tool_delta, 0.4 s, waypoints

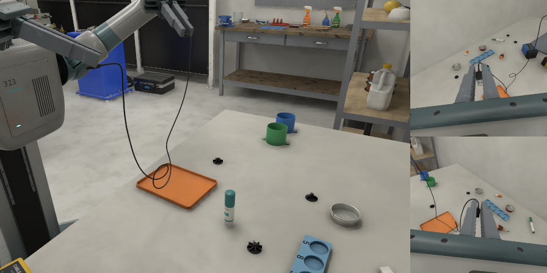R -192 113 545, 87 46 18, 21 0 -98, 10. L -53 113 889, 46 47 -75, -86 1 -52, 14. Base. Camera 544, 0 44 90, 100 0 0

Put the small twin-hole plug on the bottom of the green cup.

R501498502500500500490 L499497499500500500486 B504559501
